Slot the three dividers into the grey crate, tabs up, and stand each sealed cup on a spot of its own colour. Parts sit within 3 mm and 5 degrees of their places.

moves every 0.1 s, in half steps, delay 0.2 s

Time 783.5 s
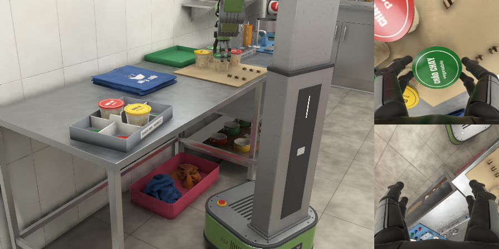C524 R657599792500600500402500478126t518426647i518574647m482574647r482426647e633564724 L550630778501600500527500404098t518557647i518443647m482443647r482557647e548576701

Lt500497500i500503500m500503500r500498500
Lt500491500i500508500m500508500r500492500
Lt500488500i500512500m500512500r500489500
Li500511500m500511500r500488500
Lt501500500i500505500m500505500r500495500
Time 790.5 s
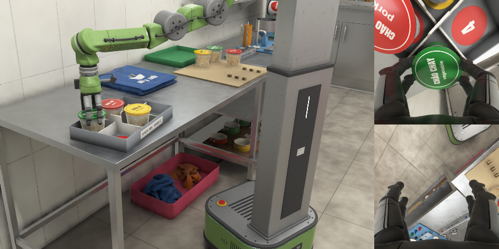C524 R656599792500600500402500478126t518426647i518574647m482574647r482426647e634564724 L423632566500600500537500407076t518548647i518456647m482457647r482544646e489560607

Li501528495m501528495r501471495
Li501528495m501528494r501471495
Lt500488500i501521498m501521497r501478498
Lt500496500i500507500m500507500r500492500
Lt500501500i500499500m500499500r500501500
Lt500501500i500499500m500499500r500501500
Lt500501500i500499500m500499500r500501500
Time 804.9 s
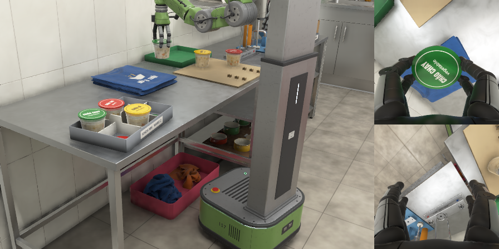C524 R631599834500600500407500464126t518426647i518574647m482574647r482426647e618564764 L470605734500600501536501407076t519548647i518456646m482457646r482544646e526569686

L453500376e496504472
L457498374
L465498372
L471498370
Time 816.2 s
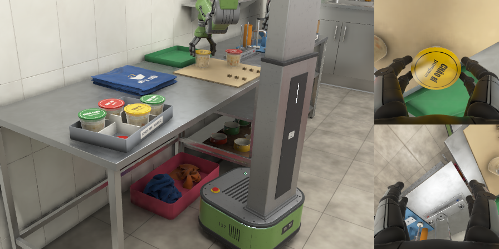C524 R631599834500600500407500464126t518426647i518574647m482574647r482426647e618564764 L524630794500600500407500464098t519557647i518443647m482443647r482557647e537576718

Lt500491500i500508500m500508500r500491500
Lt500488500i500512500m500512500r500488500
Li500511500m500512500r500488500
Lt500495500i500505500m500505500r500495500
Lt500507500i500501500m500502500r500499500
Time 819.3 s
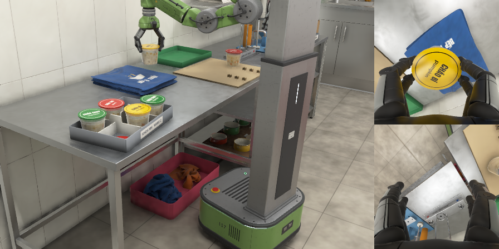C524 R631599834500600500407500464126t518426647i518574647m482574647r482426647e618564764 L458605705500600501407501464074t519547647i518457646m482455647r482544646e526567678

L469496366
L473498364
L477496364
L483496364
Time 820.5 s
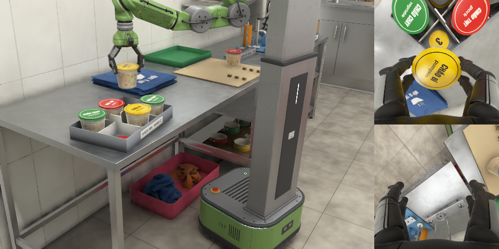C524 R631599834500600500407500464126t518426647i518574647m482574647r482426647e618564764 L446607622500600501407501464074t519547647i518457646m482455647r482544646e512563655

hold
hold
hold
hold
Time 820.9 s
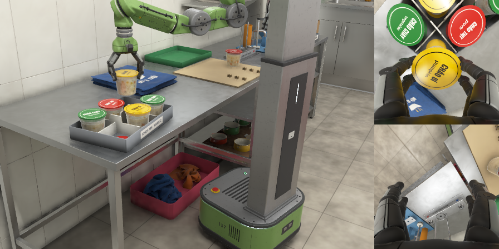C524 R631599834500600500407500464126t518426647i518574647m482574647r482426647e618564764 L446610617500600500407500464074t519547647i518457646m482455647r482544646e512565653

hold
hold
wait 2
L504514502e504502502
L506534502
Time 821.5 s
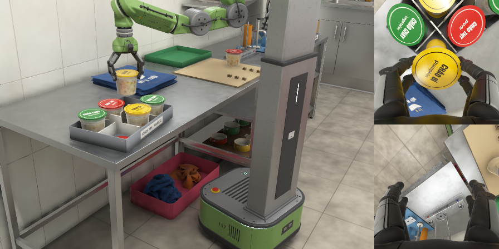C524 R631599834500600500407500464126t518426647i518574647m482574647r482426647e618564764 L446610617500600500407500464074t519547647i518457646m482455647r482544646e512565653

L506556500
L504566498
L504566500
L502556500
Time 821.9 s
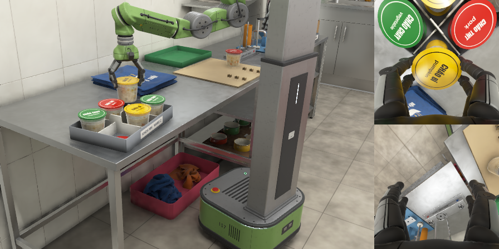C524 R631599834500600500407500464126t518426647i518574647m482574647r482426647e618564764 L447620617500600500407500464074t519547647i518457646m482455647r482544646e513568654

L502540500
L502524500
L502508500
hold
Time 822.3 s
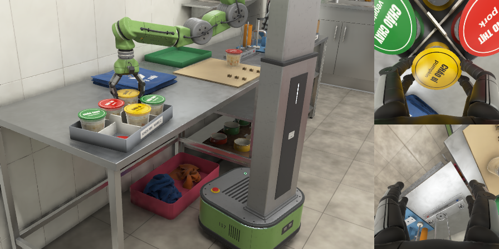C524 R631599834500600500407500464126t518426647i518574647m482574647r482426647e618564764 L447631617500600500407500464074t519547647i518457646m482455647r482544646e514574654

hold
Lt499489499i500520497m500521497r500478497
Lt500496500i500507500m500507500r500492500
Lt500501500i500499500m500499500r500501500
Lt500501500i500499500m500499500r500501500
Lt500502500i500499500m500499500r500501500
Lt500502500i500499500m500498500r500502500
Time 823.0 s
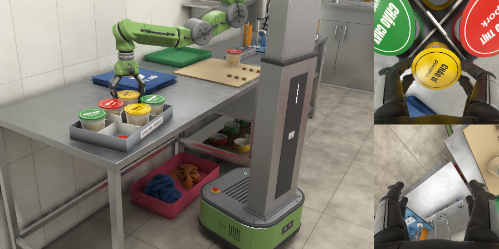C524 R631599834500600500407500464126t518426647i518574647m482574647r482426647e618564764 L447632617500600500407500464078t519549647i518455647m482454647r482546646e514575655

Lt500505500i500493500m500494500r500507500
L502494500t500510500i500487500m500490500r500511500
L502476500t500507500i500489500r500509500
L502454504t499502500i500495500
L500438526r500501500
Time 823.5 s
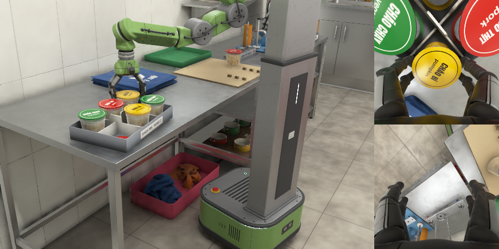C524 R631599834500600500407500464126t518426647i518574647m482574647r482426647e618564764 L447631617500600500407500464096t519557647i518445647m482446647r482555647e514575655

L498436556
L497458592
L497486622
L501498634
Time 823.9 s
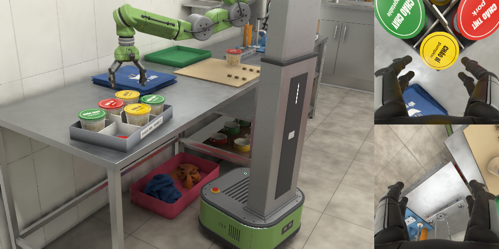C524 R631599834500600500407500464126t518426647i518574647m482574647r482426647e618564764 L446619625499600499407499464098t518557647i518443647m482443647r482557647e515571657

L505500634
L511502634
L517500634
L523500632
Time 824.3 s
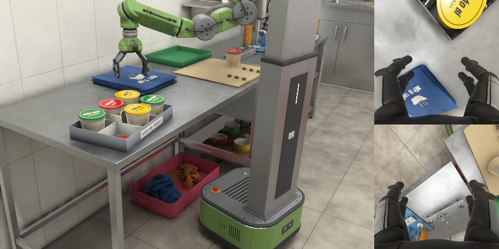C524 R631599834500600500407500464126t518426647i518574647m482574647r482426647e618564764 L446618654499600499407499464098t518557647i518443647m482443647r482557647e520572666

L529500632
L535502630
L539500628
L545500626
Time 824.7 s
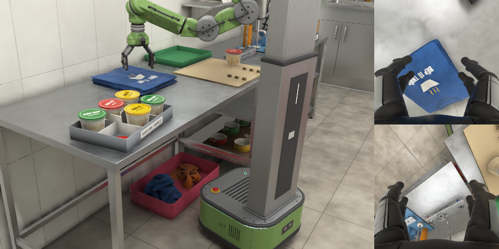C524 R631599834500600500407500464126t518426647i518574647m482574647r482426647e618564764 L451618683499600499407499464098t518557647i518443647m482443647r482557647e525575673

L551502624e514502522
L557500620
L563500618
L571500615
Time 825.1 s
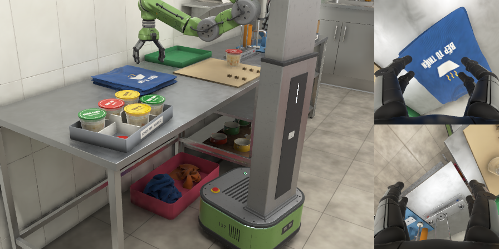C524 R631599834500600500407500464126t518426647i518574647m482574647r482426647e618564764 L461618710499600499407499464098t518557647i518443647m482443647r482557647e528576678

L575500613
L579500609
L585500605
L589500601
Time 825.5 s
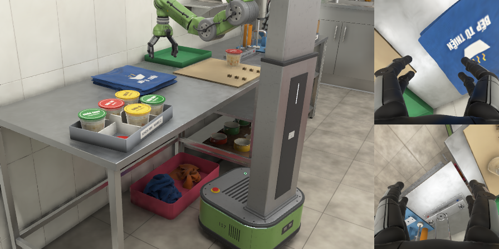C524 R631599834500600500407500464126t518426647i518574647m482574647r482426647e618564764 L476618735499600499407499464098t518557647i518443647m482443647r482557647e530577684

L593500597
L597500593
L601500589
L605500585
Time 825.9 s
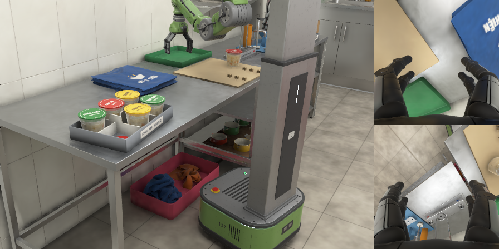C524 R631599834500600500407500464126t518426647i518574647m482574647r482426647e618564764 L495618757499600499407499464098t518557647i518443647m482443647r482557647e531578692

L607500581
L611500577
L613498575
L615498571
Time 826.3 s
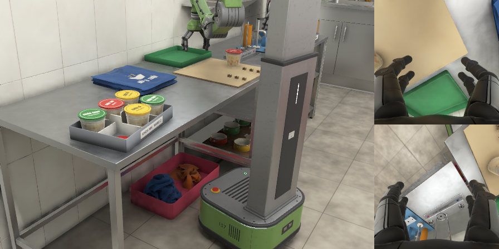C524 R631599834500600500407500464126t518426647i518574647m482574647r482426647e618564764 L517618775499600499407499464098t518557647i518443647m482443647r482557647e535579703

L618498567
L620498563
L620498559
L612500553
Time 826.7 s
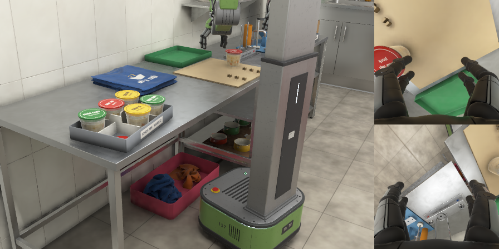C524 R631599834500600500407500464126t518426647i518574647m482574647r482426647e618564764 L542618791499600499407499464098t518557647i518443647m482443647r482557647e542577715

L600500545
L576502531
L550504518
L524504506
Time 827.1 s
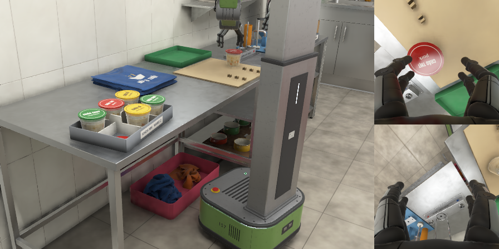C524 R631599835500600500407500464126t518426647i518574647m482574647r482426647e618564763 L564618802499600499407499464098t518557647i518443647m482443647r482557647e552573727

hold
L500498498
hold
L500502498
